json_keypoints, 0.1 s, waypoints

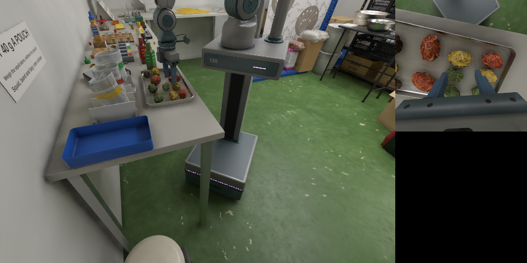R 291 -224 888, 0 0 -100, 52 86 0, 56. Base. Camera 938 191 1236, -69 -30 -66, -40 92 0
{"arm": {"points": [291.2, -224.0, 1007.8, 271.3, -257.0, 888.0, 310.6, -192.0, 887.6]}, "base": [0.0, 0.0, 0.000]}

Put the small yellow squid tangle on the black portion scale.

{"arm": {"points": [320.3, -204.1, 1007.7, 294.9, -233.1, 887.9, 344.9, -175.9, 887.6]}, "base": [-0.1, 0.0, -0.001]}
